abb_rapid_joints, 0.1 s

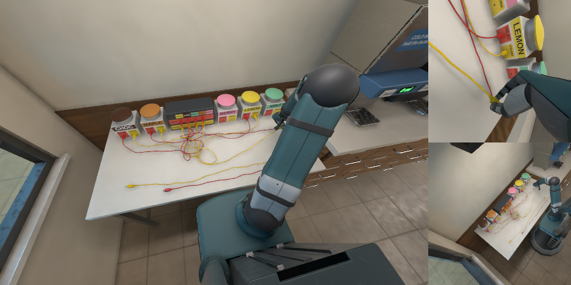R joints 38 29 113 5 -57, 482 -353 90, -17 -50 -85, 96 10 -26, 1, tips 16 36 124, 16 60 125, 6 45 63. Torso joints 612. Base. Head -12 55. Camera 11 158 733, 56 -12 -82, -21 -98 0
MoveAbsJ [37.8,28.5,112.6,5.2,-57.1], vmax, fine, tool0;
g_MoveTo 1.0;
Set_thumb [15.8,36.5,123.9];
Set_index [15.9,59.9,125.4];
Set_middle [6.5,45.1,62.8];
Set_torso [611.7];
Set_base [0.0,0.0,0.0];
Set_head [-12.1,54.9];

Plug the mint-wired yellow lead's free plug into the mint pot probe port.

MoveAbsJ [38.3,35.3,100.6,12.7,-71.9], vmax, fine, tool0;
g_MoveTo 0.0;
Set_thumb [17.9,58.5,114.9];
Set_index [19.9,36.9,115.4];
Set_middle [6.5,45.2,62.9];
Set_head [-11.9,54.9];
